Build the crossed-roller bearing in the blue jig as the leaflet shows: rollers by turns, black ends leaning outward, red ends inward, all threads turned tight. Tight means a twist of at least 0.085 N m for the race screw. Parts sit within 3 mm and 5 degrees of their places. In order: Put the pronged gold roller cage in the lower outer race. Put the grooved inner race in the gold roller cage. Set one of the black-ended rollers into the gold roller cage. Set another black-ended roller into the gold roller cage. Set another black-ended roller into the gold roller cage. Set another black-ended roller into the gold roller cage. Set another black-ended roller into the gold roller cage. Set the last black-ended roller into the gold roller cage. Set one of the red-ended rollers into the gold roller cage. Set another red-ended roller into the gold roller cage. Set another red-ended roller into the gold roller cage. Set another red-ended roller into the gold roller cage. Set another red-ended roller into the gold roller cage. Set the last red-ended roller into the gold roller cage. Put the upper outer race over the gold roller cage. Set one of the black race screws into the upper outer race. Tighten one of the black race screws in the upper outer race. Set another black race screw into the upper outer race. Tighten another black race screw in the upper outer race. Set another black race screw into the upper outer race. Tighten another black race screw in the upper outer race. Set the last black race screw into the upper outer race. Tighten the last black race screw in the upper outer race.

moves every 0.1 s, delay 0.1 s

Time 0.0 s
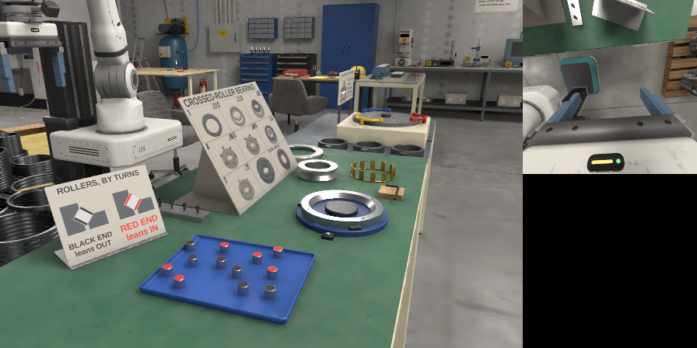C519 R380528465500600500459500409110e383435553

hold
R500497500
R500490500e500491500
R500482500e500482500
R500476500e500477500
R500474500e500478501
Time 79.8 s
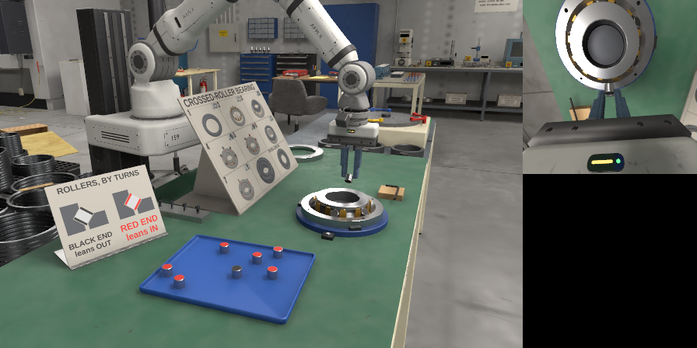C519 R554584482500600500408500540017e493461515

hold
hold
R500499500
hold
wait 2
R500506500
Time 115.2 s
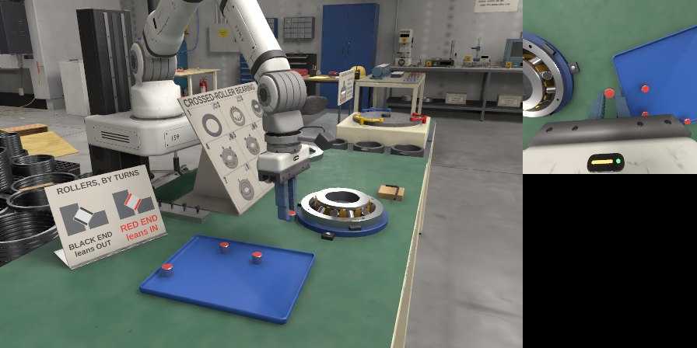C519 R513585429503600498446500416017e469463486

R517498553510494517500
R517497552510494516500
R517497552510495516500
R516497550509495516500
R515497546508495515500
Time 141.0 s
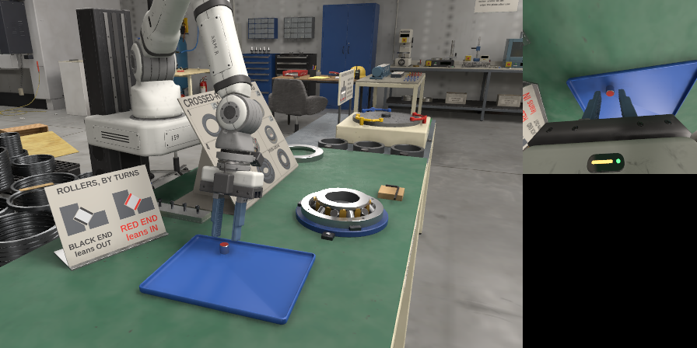C519 R482595422489596473592500460032e462461483

R500509500
R500504500
hold
hold
R500500500500500500468
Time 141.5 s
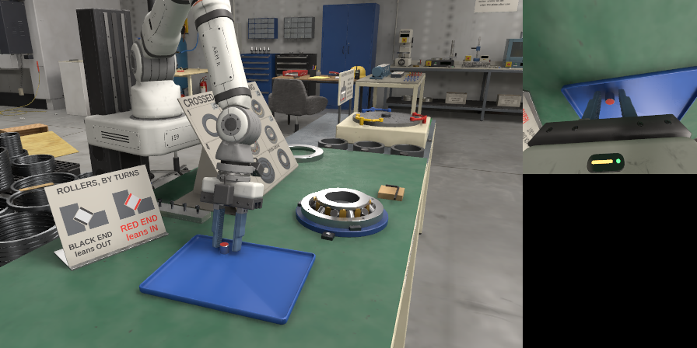C519 R482600422489596473592499460032e463464481

hold
hold
hold
hold
hold
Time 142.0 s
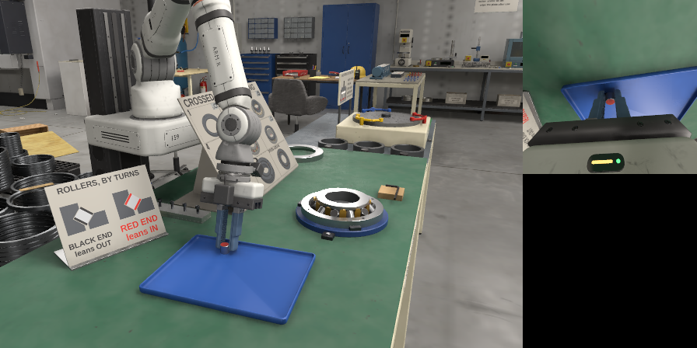C519 R482600422489596473592499460017e463464481

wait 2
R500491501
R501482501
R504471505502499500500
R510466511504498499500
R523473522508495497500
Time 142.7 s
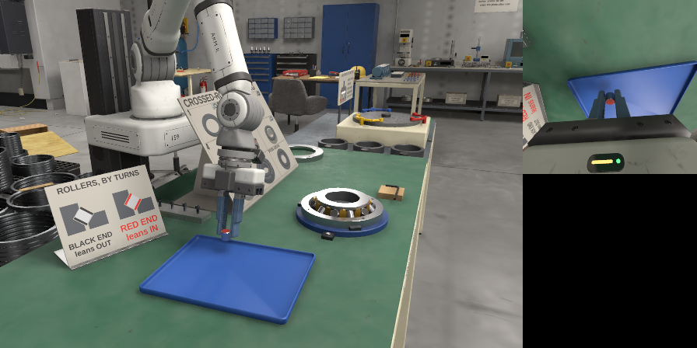C519 R484591423489596474592500461017e462460484

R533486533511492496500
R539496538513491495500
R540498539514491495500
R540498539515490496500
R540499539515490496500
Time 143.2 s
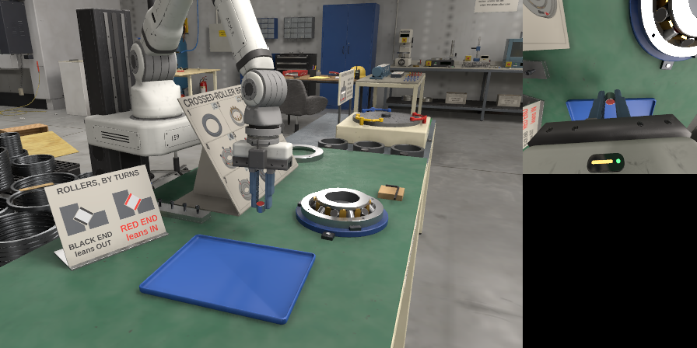C519 R502585441498600494597500475017e466454492

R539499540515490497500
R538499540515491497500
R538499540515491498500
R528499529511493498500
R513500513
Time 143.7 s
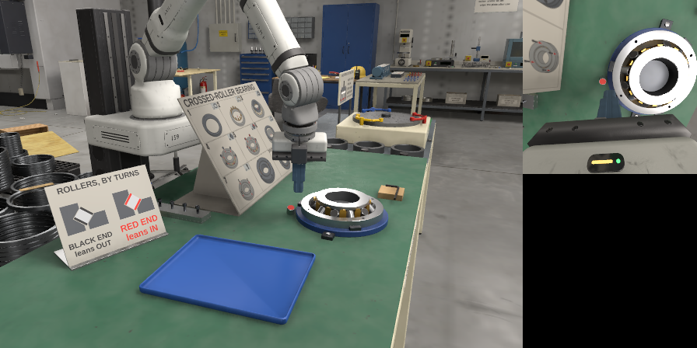C519 R522584462501598520600500492000e475457496

hold
hold
R499501501500507500528
R498502503501514500500
R496502503501518500500
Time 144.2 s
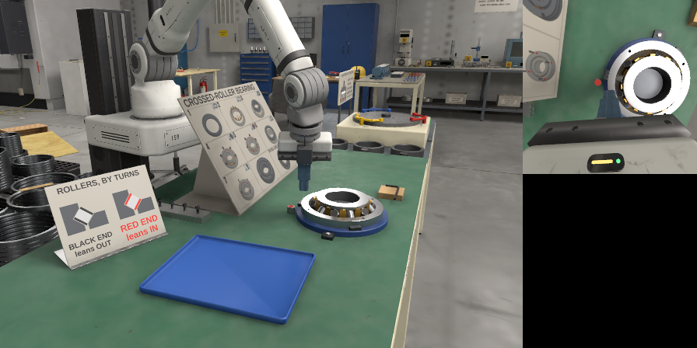C519 R523585464503598522599500487002e477458497

R495502502501519500500
R496503503501519500500
R496503503501519500500
R496502503501519500500
R496502503501519499500
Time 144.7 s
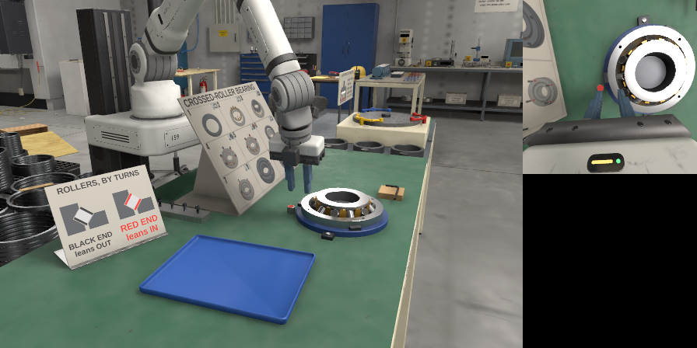C519 R521586465511597521589500454028e474456496

R496502503500519499500
R496503503500519500500
R496503502501519500500
R496503502501520499500
R496502502501520499500
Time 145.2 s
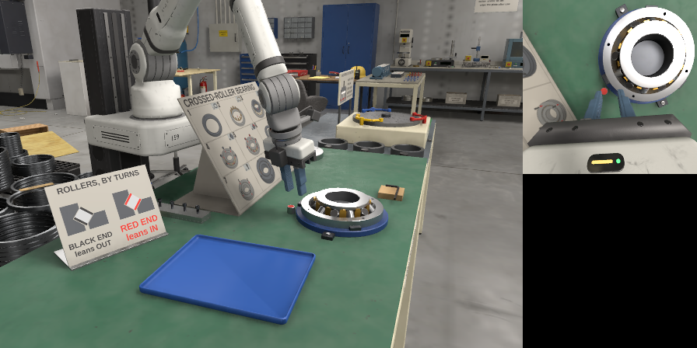C519 R519588466519597517567500426028e472454497

R496502503500519499500
R496502503500519499500
R496503502501519499500
R496503502501519499500
R496503502500519499500
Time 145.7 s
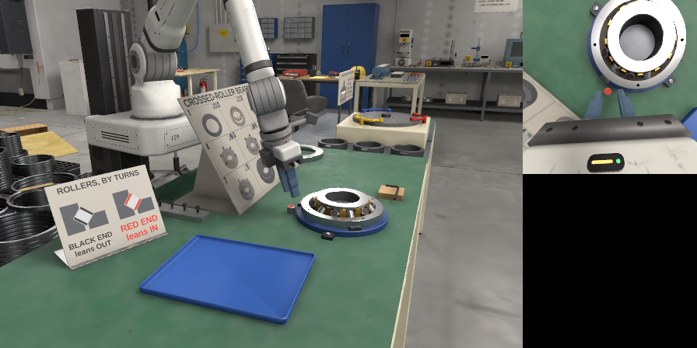C519 R517589467526596510537500407028e470452498

R495502502500519499500
R495502502500519499500
R496502501500517500500
R496502502500515500500
R498501501500509500500
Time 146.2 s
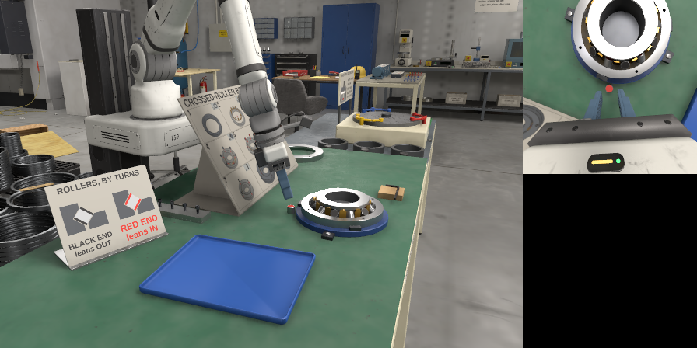C519 R515590468529596501504500400028e470450499

hold
hold
hold
hold
R501506500500502499500
R502512500500503499500
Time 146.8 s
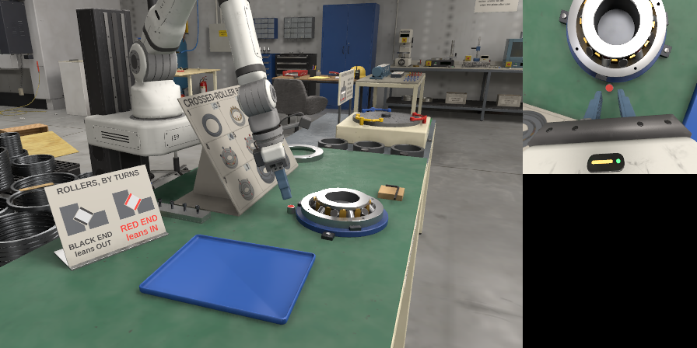C519 R514591468529596499499500400028e470450500

R502516500500504500500
R503516500500503500500
R501515501500502500500
R500512500
R500508500
